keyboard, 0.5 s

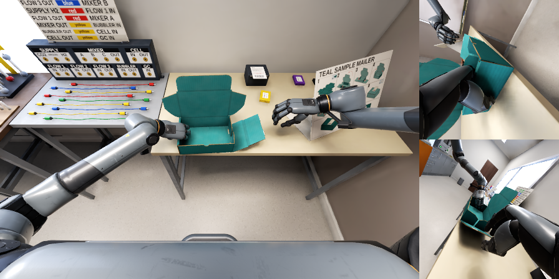R 279 492 425, -40 91 6, -90 -40 16, 21, tips 16 28 123, 25 65 124, 6 65 124, -14 66 121. L -133 597 438, 0 85 52, -100 0 0, 3, tips 17 -40 122, 25 -60 124, 6 -60 124, -14 -60 120. Base. Head 0 55. Camera 1482, 0 82 57, 100 0 0

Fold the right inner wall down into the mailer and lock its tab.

R> a6 f60 w5 i2 e15 j5 x1 L> x3
